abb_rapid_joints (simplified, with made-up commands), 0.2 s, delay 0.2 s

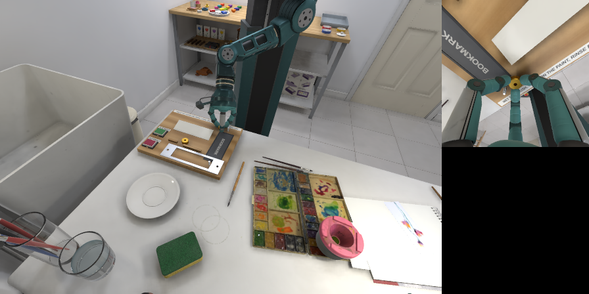R joints 78 -5 77 42 -62 96, 198 -255 38, 0 0 -100, -98 21 0, 20, tips 0 -18 152, 16 9 152, -15 9 152. Torso joints 840. Base. Camera 780 -392 539, -67 16 -72, 18 98 5
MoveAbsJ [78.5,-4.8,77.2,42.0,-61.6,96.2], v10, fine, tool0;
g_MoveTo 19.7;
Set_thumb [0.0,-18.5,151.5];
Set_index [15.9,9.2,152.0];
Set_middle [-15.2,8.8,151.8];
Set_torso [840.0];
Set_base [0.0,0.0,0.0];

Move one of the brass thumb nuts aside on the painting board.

MoveAbsJ [79.8,-4.8,81.0,41.1,-66.6,96.3], v80, fine, tool0;
g_MoveTo 4.7;
Set_thumb [0.0,-7.7,146.7];
Set_index [2.0,1.2,144.1];
Set_middle [-0.7,0.3,143.7];
